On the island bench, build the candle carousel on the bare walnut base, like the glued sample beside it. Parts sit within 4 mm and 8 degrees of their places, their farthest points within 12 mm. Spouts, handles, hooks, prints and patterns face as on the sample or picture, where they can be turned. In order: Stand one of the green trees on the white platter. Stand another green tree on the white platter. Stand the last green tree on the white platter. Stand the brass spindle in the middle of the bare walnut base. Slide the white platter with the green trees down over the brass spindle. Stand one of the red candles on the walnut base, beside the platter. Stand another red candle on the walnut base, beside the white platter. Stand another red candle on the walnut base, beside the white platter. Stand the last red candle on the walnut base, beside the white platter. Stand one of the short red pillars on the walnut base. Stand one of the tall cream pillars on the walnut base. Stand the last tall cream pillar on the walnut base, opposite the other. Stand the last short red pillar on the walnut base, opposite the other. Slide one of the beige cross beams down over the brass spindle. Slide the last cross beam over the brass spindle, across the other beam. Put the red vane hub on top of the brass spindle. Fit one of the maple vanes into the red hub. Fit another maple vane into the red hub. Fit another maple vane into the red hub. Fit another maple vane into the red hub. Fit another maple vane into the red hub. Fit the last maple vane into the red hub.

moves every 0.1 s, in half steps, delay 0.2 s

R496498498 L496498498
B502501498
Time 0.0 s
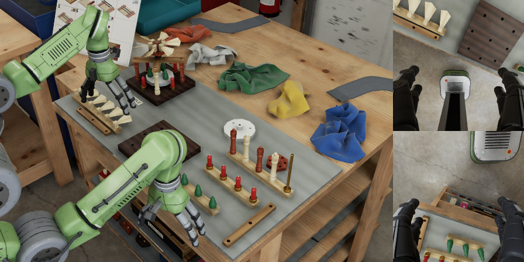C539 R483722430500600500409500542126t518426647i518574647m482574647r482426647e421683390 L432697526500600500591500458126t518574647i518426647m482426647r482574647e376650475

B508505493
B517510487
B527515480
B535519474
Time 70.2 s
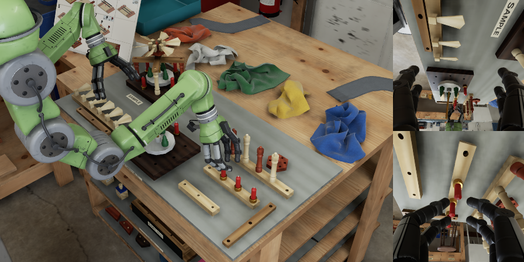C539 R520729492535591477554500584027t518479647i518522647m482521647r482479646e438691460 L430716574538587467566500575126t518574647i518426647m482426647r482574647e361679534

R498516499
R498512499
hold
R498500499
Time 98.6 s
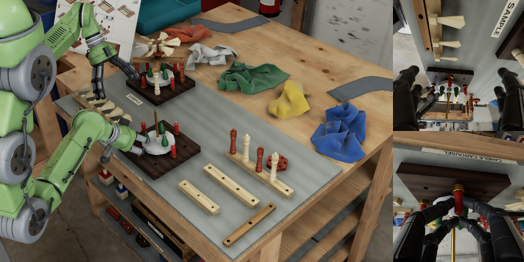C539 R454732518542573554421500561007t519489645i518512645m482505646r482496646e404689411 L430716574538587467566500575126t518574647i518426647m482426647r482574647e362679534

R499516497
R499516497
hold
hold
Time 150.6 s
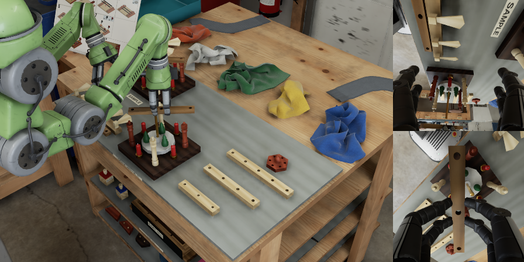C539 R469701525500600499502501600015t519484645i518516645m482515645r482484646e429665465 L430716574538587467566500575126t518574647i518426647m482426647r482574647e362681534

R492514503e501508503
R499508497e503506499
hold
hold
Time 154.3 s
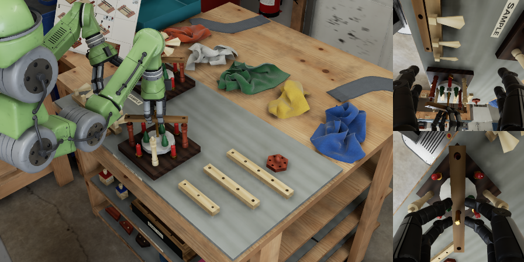C539 R466715529500600499504501600015t519484645i518516645m482515645r482484645e429674466 L430716574538587467566500575126t518574647i518426647m482426647r482574647e362680534

R499508497
R499510497
R499508497
R499508497
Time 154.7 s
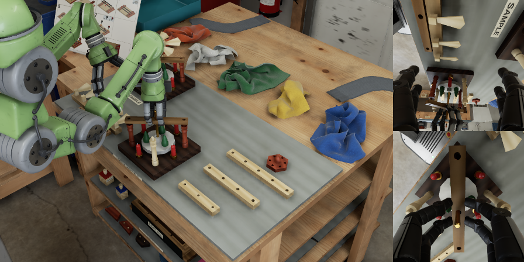C539 R467717529500600499504501600015t519484645i518516645m482515645r482484646e428675466 L430716574538587467566500575126t518574647i518426647m482426647r482574647e362680534

R499510497
R499510497
R499508497
hold
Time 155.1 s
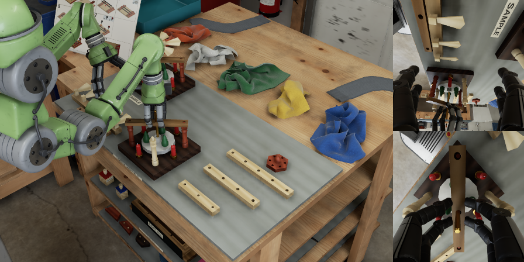C539 R467719529500600499504501600015t519484645i518516645m482515645r482484645e428676465 L430716574538587467566500575126t518574647i518426647m482426647r482574647e362680534

hold
R499502497t499521489i500469484m500469483r500531483 L484490512501502503500t500499500i500501500m500501500r500499500
R499500497t500510496i500485494m500485494r500515494 L463482530503502503500t500495500i500505500m500505500r500495500
Rt500499500i500500501m500500501r500500501 L441488549507504505500
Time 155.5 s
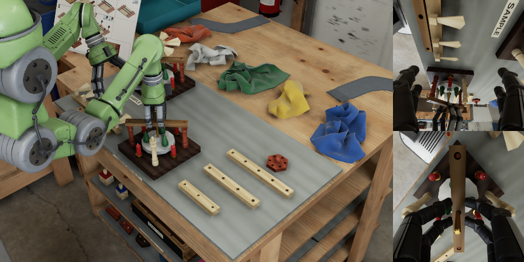C539 R467719529500600499504501600015t519485645i518516645m482515645r482484645e428676465 L430716574537587467566500575126t518574647i518426647m482426647r482574647e362680534

Ri500501500m500501500r500499500 L427504557509506508500i500503500m500503500r500497500
Rt500499500i500501500m500501500r500499500 L420520563509506510500t500494502i500509503m500509503r500491503
Rt500499499i500502499m500502499r500499499 L421536561509506510500t500499500i500501500m500501500r500499500
R499496497t500497500i500503500m500503500r500497500 L433554553509506510500t500497502i500507502m500507502r500493502
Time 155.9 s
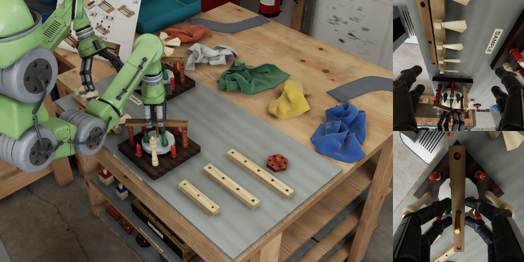C539 R466719529500600499504501600020t519482645i518518646m482518646r482482646e428676465 L415716586532590470569500573120t518568647i518432647m482432647r482568647e359676538

R499488497t500492501i500507500m500508500r500492500 L447568542510506511500t500492502i500514502m500514502r500486502
R499480497 L464572528511506509500t500499500i500501500m500501500r500499500
R503474499500498500500i500505501m500505501 L479568513511504509500t500503498i500494498m500494498r500506498
R516464503502488496500r500498501 L489558504509504508500
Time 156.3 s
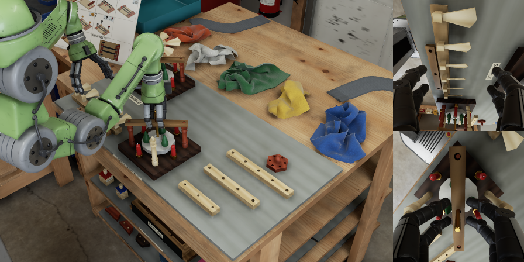C539 R466717529500600499504501600032t519476646i518523646m482524646r482476646e428675465 L403730596524593474572500569103t518562649i518443649m482443649r482557650e358678541

R535458505501472494500 L496544498508504506500
R565460500501446487500 L499524497
R588464493504426482500 L501508498
R597474473509416480500
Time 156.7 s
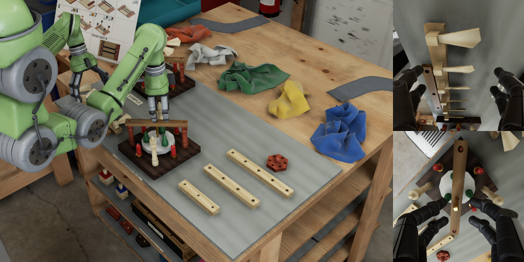C539 R472711530503600500490500600036t519474646i518526647m482526647r482474647e430672467 L402739597520596478574500568118t518568647i518433647m482433647r482567647e358681540

R599482454511412481500
R592492431514412482500
R580498413516412483500
R562506398519414487500
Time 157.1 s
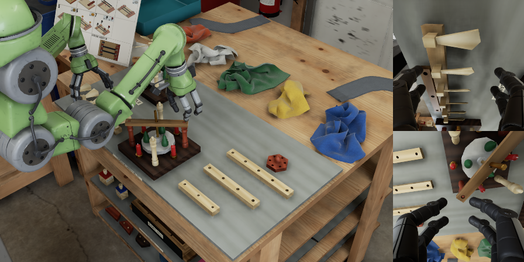C539 R494706523513598514430499571036t519474646i518526647m482526647r482474647e435671462 L402740597520596478574500568119t518568647i518433647m482433647r482567647e358682539

R545508393520414489500
R526512391521412492500e498492451 Le501502503
R513516396520412494500
R500518410521412498500
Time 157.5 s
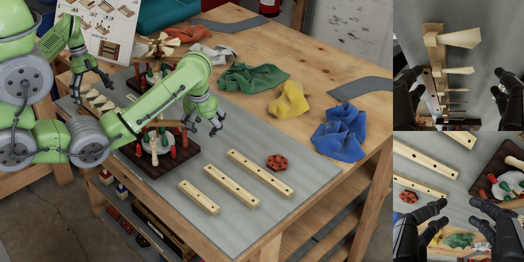C539 R504707505507594533403499524036t519474646i518526647m482526647r482474647e434672453 L402739596520596479574500568119t518568647i518433647m482433647r482567647e358682539

R492518424521416503500
R487518444515434505500
R486518461510456502500
R489512480504478502500
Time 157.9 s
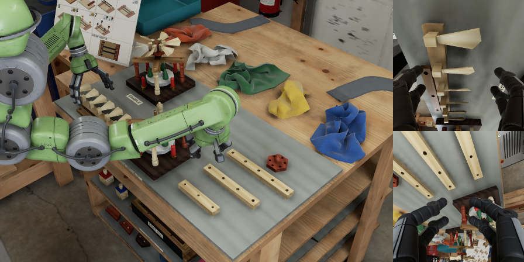C539 R504711487483588545406500465036t519474646i518526647m482526647r482474647e438668446 L402739597520596479574500568119t518568647i518433647m482433647r482567647e358682540

R492504492500492500500
R496498498
hold
L498500499e501512503
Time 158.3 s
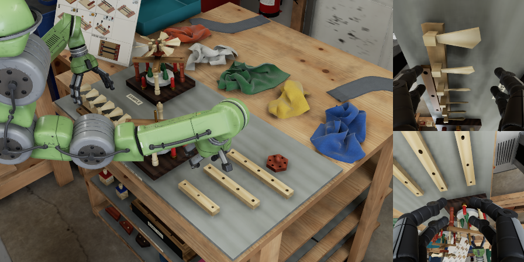C539 R502713484476586544412500452036t519474646i518526647m482526647r482474647e441666445 L402739596520596479574500568119t518568647i518433647m482433647r482567647e358682539

L498512499e501514503
L498522499e499510502
L498524499
L499522497
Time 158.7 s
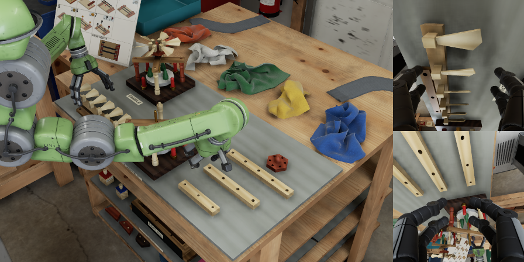C539 R502713484476586544412500452036t519474646i518526647m482526647r482474647e441667445 L402741597520596479574500568119t518568647i518432647m482432647r482567647e358684540

L501514494
L507508490
L524502471
L540500454
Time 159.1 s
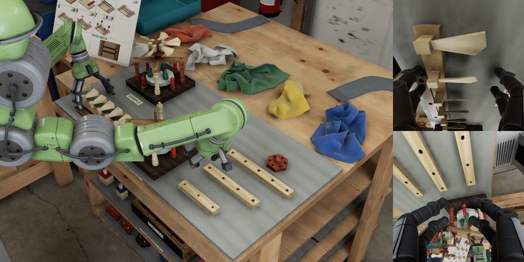C539 R502713484476586544412500452036t519474646i518526647m482526647r482474647e441666445 L402745596520596479574500568119t518568647i518432647m482432647r482567647e358685539

L541500451
R499500497 L534500458
L526500466
L523500473
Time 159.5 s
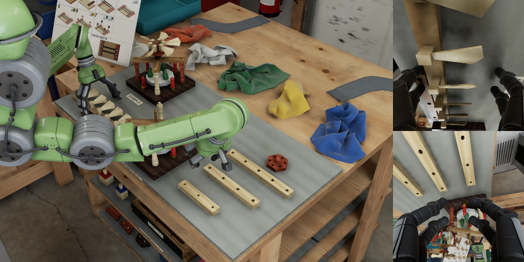C539 R502713484476586544412500452036t519474646i518526647m482526647r482474647e441666445 L410745588519596479574500568119t518568647i518432647m482432647r482567647e358686535

L518500479
L510498487
L500494496m500501500
L495486502
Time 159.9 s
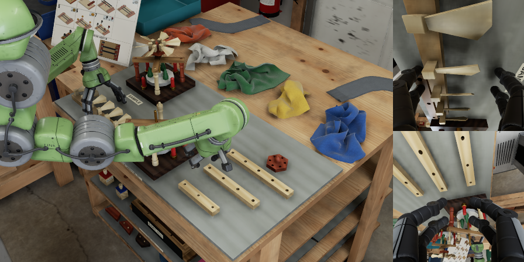C539 R502713484476586544412500452036t519474646i518526647m482526647r482474647e441667445 L415745583519596479574500568119t518568647i518432647m482431647r482567647e359687532

L494470504
L497460503
L497470503
L498488499
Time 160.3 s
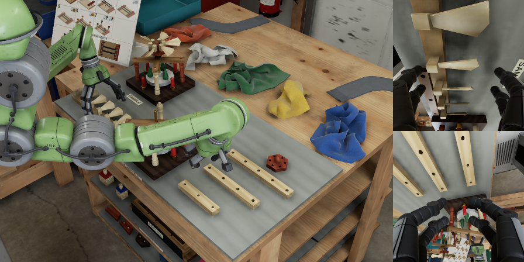C539 R502713484476586544412500452036t519474646i518526647m482526647r482474647e441667445 L414741583520596479574500568119t518568647i518432647m482433647r482567647e359686532

hold
hold
L500478491502500501500t500497500i500502500m500503500r500498500
L505456478503500503500t500491500i500508500m500508500r500492500
L514450454507500505500t500488500i500511500m500512500r500489500
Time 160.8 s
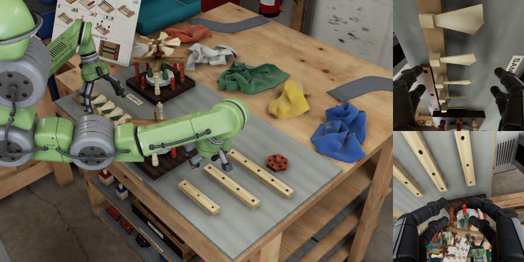C539 R502713484476586544412500452036t519474646i518526647m482526647r482474647e441667445 L414739583520596479574500568119t518568647i518432647m482433647r482567647e359685533

L522458429509500508500t500490500i500511500m500512500r500489500
L529472410510502511500t500493500i500511500m500512500r500489500
L535484402509502510500t500496500i500511500m500512500r500489500
L535498400509500508500t500496500i500511500m500512500r500489500
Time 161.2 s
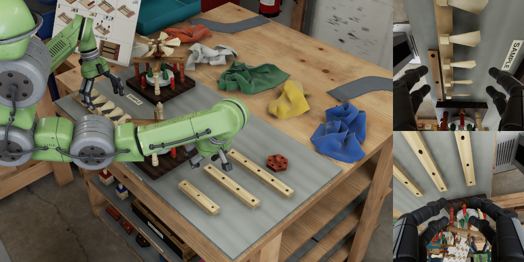C539 R502713484476586544412500452036t519474646i518526647m482526647r482474647e441667445 L417730575516597483573500568098t518557647i518442647m482443647r482557647e358684527

L534510403509500508500t500494500i500511500m500512500r500489500
L529522410509502508500t500492500i500511500m500512500r500489500
L526530422508502508500t500491500i500512500m500512500r500488500
L518538438508502508500t500491500i500512500m500512500r500488500
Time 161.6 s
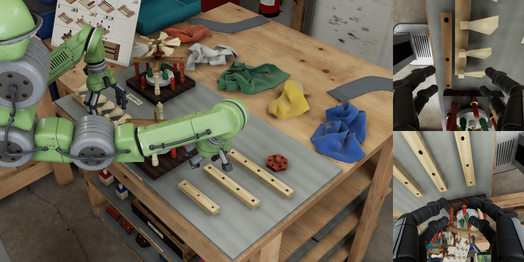C539 R502713484476586544412500452036t519474646i518526647m482526647r482474647e441667445 L424729555509599491574500567080t518551647i518455647m482457647r482545647e356685519

L513544455508500508500t500492500i500512500m500512500r500488500
L507544475508500508500t500490500i500511500m500505500r500493500
L503538488t500488500i500506500m500505500r500494500
L500522496502500501500t500488500i500504500r500496500
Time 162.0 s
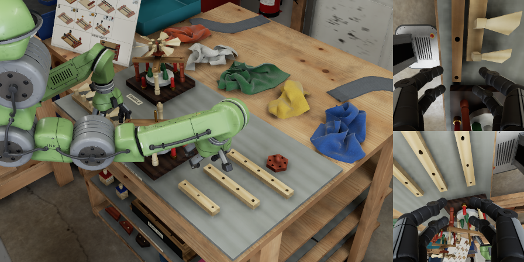C539 R502713484476586544412500452036t519474646i518526647m482526647r482474647e441667445 L429738541501600498574500567053t518539647i518470647m482472647r482530647e357688517

Lt500497500i500506499m500506499r500493499
Lt500491497i500517495m500517495r500482495
Lt500499500i500501500m500501500r500498500
Lt500491498i500507498m500507498r500493498
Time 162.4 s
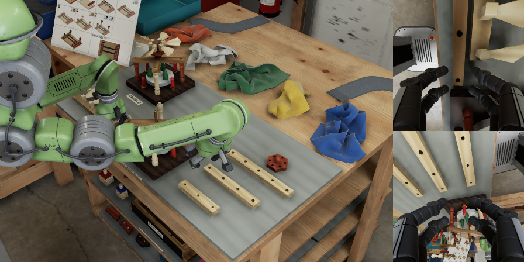C539 R502713484476586544412500452036t519474646i518526647m482526647r482474647e441667445 L430742540500600500574500567036t518528647i518476647m482476647r482525647e357689516

Lt500500501i500491502m500491502r500509502
L497504501
L497512501500502500500
L497516501
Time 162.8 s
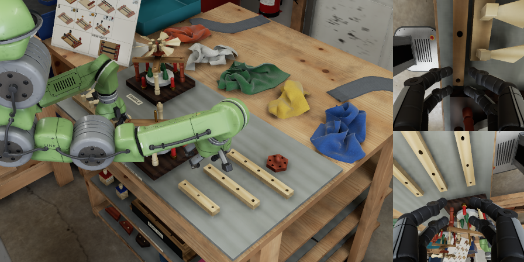C539 R502713484476586544412500452036t519474646i518526647m482526647r482474647e441667445 L430742540500600500574500567025t518522646i518481645m482481645r482519646e357689516

L497516501
L496514498
L498512499
hold
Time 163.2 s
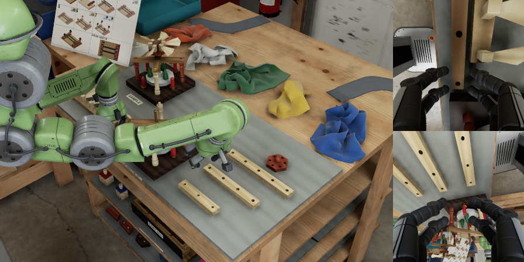C539 R502713484476586544412500452036t519474646i518526647m482526647r482474647e441667445 L430745540500600500575501566032t518524646i518476646m482476646r482524646e357690516

hold
hold
Rt500494501i500506500m500506500r500494500 Lt500495500i500505500m500505500r500495500
Rt500488501i500512500m500512500r500489500 Lt500490500i500511500m500510500r500490500
Rt500484501i500517500m500517500r500484500 Lt500497499i500505499m500504499r500495499
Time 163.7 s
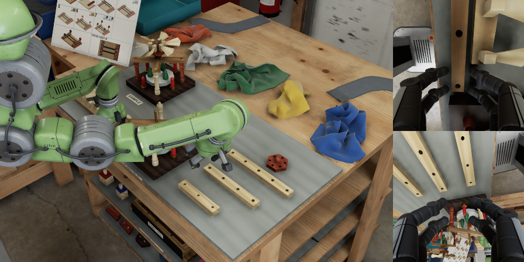C539 R502713484476586544412500452036t519474646i518526647m482526647r482474647e441667445 L430747540500600500575500566032t518524646i518476646m482476646r482524646e356690516

Rt500482500i500518500m500519500r500481500 Lt500489496i500517494m500517494r500482494
Rt500482500i500519500m500519500r500481500 Lt500481491i500529486m500528486r500472486
Rt500482499i500519499m500519499r500480499 L497500501t500475488i500536480m500535481r500464480
Rt500485499i500519499m500519499r500481499 Li500534481
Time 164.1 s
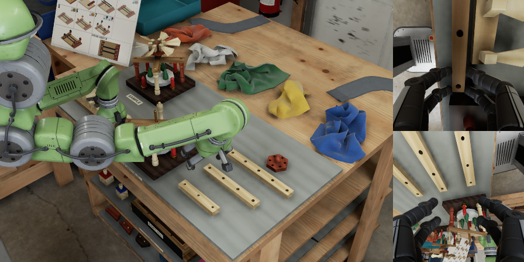C539 R502713484476586544412500452072t519455647i518543647m482544647r482457647e441667445 L429747540500600500575500566017t518517645i518483645m482483645r482517645e356690516

Rt500484500i500519500m500518500r500481500 Lr500466481
Ri500513500m500513500r500487500
Rt500492500
Rt499495500
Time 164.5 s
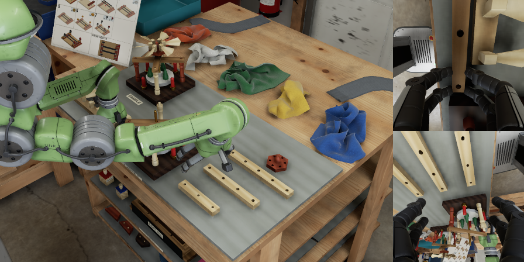C539 R502713484476586544412500452121t519433647i518569647m482569647r482431647e441667445 L429747540500600500575500566015t518516645i518485645m482484645r482516645e356690516

Rt499498500
hold
Rt500501500
L498496499
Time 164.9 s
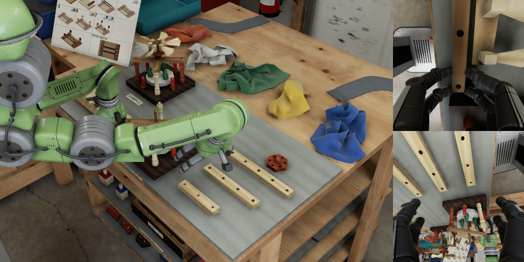C539 R502713484476586544412500452126t518429647i518571647m482571647r482429647e441667445 L429747540500600500575500566015t518516645i518485645m482484645r482516645e356690516

L496494498501500498500
L496488498
L496482500
L498466499500502500500
L498448499502508501500
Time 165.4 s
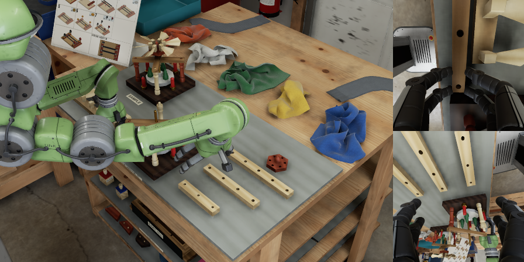C539 R502713484476586544412500452125t518429647i518571647m482571647r482429647e441667445 L429745540501600500575500566015t518516645i518485645m482484645r482516645e356690516

L502426496500516500500
L505408493500524500500
L512396488500528500500
L520390480499532502500
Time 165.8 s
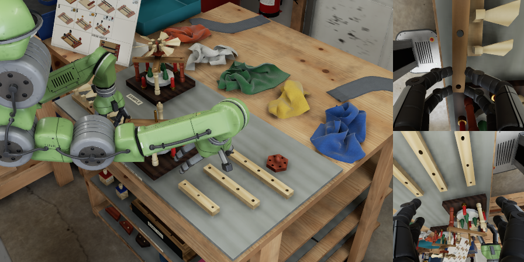C539 R502713484476586544412500452125t518429647i518571647m482571647r482429647e441667445 L430731539501600500581499558015t518516645i518485645m482484645r482516645e357685516

L530392472499532502500
L541400461499532502500
L555416450500532500500
L568434440500532500500
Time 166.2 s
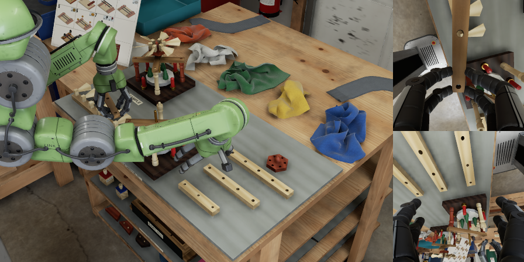C539 R502713484476586544412500452125t518429647i518571647m482571647r482429647e441667445 L435711535500600500591500541015t518516645i518485645m482484645r482516645e363676517

Re500502500 L575452435500532500500e568446489
L578470432500530500500e572460486
L575488433501530498500e569476482
Re502504501 L566502439499532497500e558484482
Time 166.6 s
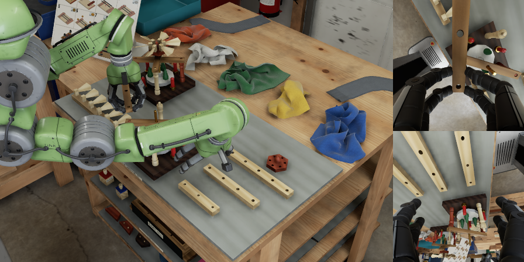C539 R502713484476586544412500452125t518429647i518571647m482571647r482429647e441667445 L452698521499600501599501516015t518516645i518485645m482484645r482516645e379661515

L551510453499528497500e546492485
Re502498501 L537520466499518497500e532506488
L520526480499510497500
L508524492
